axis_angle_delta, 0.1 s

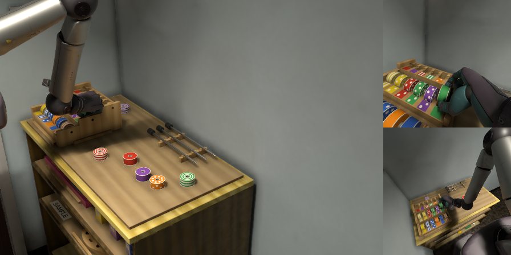R 470 136 103, 24 56 -80, 94 7 34, 26, tips 15 17 124, 15 73 126, 7 44 66, -10 41 59, -21 40 54. Base. Camera -114 -1224 784, 54 70 -46, 79 -61 0

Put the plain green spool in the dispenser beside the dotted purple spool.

position: 0.0 0.0 0.0; rotation: -0.35 0.87 -0.34 0.1; gripper: 2.5; thumb: 0.0 -0.1 0.0; index: 0.0 -0.1 0.0; middle: 0.0 0.0 0.0; ring: 0.0 0.0 0.0; little: 0.0 -0.1 0.1
base: 0.0 0.0 0.0
